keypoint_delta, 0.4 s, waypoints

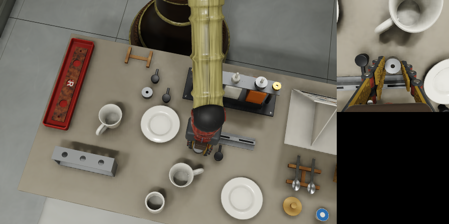R 99 1190 326, 0 100 0, -98 0 21, 34. Camera 1221, 0 94 34, 100 0 0

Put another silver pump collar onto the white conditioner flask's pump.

R499449501497500515506500480
